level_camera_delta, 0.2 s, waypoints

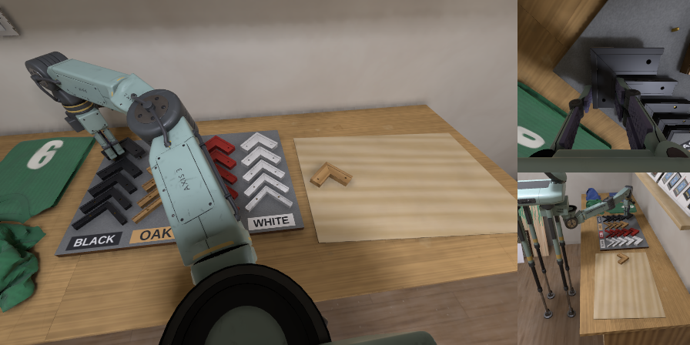R -482 461 491, 0 100 0, 79 0 -62, 35. Base. Head -8 50. Camera 526, 0 77 64, 100 0 0

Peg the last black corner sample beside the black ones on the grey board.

R500502500500500500492 B500500500 E500500
